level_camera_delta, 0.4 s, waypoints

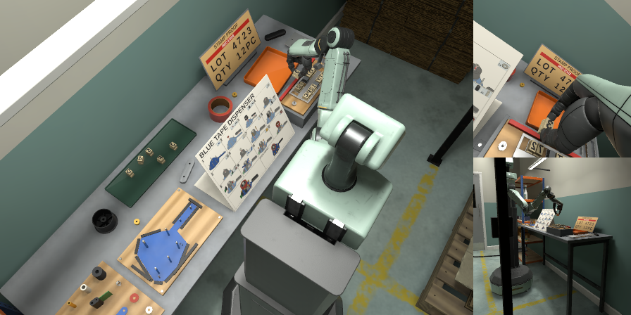R 203 1229 1081, -2 100 1, -77 -2 64, 7, tips 21 37 148, 21 73 150, 8 54 75, -14 52 68. Base. Camera 2296, -2 87 50, 100 2 0

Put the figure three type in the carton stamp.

R507591501501499499493t501513497i502488496m500499501r500500500 B500500500
